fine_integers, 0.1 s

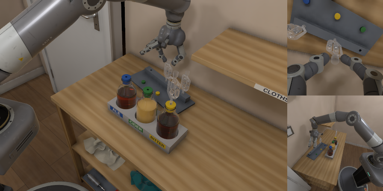R 663 -413 170, 11 1 -99, 23 97 3, 23, tips 0 -25 176, 30 125 157, 0 22 178, -30 124 157. Base. Camera -238 -528 754, 72 18 -67, 27 -96 3
66332,-41316,16967,3494,30131,300,2309,0,-2451,17614,3034,12496,15673,0,2188,17826,-3034,12433,15696,0,0,0

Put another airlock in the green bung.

66327,-41326,16962,3497,30131,300,1309,0,-1851,17614,3034,12528,15691,0,1688,17826,-3034,12440,15688,-10,-1,0
